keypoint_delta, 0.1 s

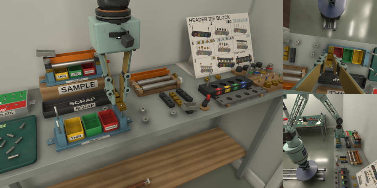R -67 355 520, 0 100 0, -91 0 -41, 21. Base. Camera 472, 2 56 83, 100 -3 0

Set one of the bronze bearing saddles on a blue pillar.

R500508500492500496508500504 B500500500
